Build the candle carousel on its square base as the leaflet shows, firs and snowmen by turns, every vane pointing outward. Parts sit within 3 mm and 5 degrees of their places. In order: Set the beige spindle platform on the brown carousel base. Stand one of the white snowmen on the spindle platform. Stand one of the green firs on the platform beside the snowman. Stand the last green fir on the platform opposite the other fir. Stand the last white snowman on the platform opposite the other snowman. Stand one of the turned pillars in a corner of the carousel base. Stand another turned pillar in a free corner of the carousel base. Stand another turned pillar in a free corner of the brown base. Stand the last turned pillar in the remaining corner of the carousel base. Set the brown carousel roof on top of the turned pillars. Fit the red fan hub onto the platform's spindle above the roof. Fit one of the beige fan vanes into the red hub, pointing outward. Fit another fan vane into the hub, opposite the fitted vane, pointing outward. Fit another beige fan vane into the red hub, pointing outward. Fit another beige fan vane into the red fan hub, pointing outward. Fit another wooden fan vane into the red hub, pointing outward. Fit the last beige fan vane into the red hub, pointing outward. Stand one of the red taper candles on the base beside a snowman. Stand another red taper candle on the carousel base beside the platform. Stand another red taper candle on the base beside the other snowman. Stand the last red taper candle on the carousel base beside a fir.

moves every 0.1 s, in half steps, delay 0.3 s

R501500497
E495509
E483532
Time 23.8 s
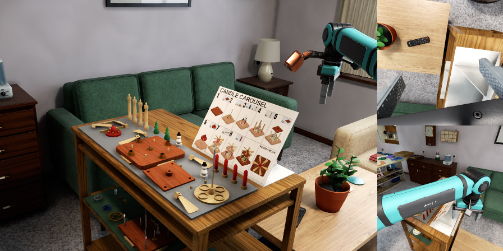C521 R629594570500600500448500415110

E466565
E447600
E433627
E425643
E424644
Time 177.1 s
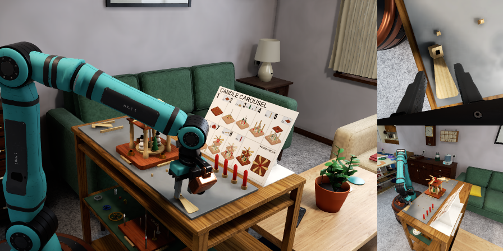C521 R500658502491599512581500559042

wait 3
R497500500
hold
hold
R496516502
R495532504
R494542505
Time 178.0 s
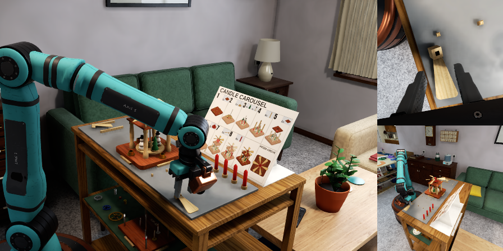C521 R500658503491599512581501559042

R494540505
R495526504
hold
hold
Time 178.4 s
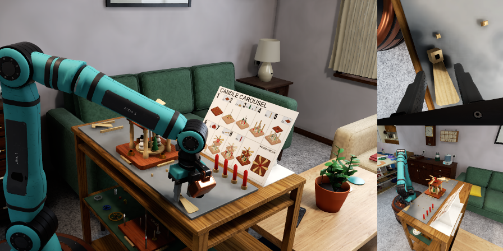C521 R499663503490599512581501559042

R498500499501500498468
R498500499
hold
hold
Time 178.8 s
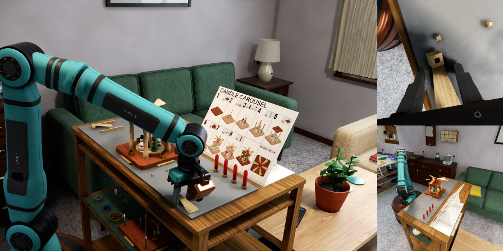C521 R499665504490599512581501559042

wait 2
R497484500
R498464503
R495434514500498497500
R492416528501492496500
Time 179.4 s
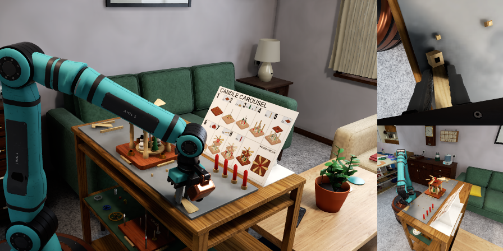C521 R499665503491599513581500559023

R486406557503482490500
R479408582505474486500
R473414601509466482500
R469418610511458481500
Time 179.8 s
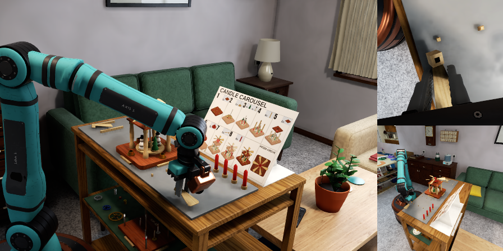C521 R499657505492599512580499560023

R467422614515450478500
R463424615519442477500
R460424615524436475500
R457420614529432475500
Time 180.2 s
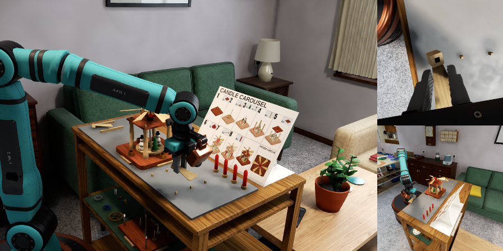C521 R496643519498599515568491572023

R458418615531432478500
R460420615531436482500
R462426619525446488500
R465436624521456491500
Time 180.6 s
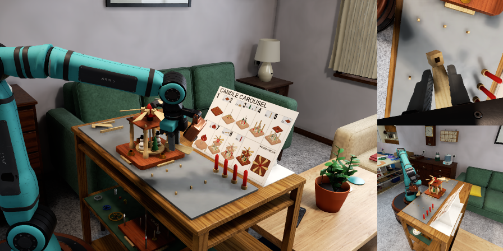C521 R490630538504597526538475589023

R467444629515464494500
R469452630514470497500
R470458633510474498500
R472462631508478500500
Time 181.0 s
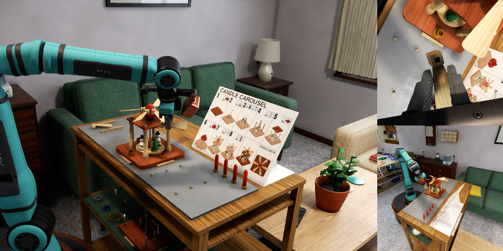C521 R484618557501592540506460591023

R476472627506482500500
R479484616506484501500
R483508587
R490526553504494501500
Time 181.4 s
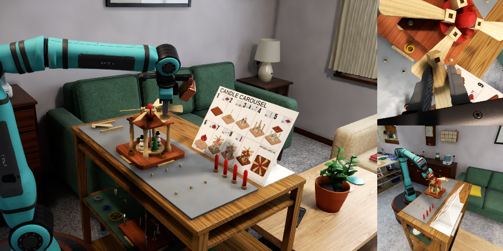C521 R479610578496589545491455589023

R494532523
R497524508
hold
R498506500
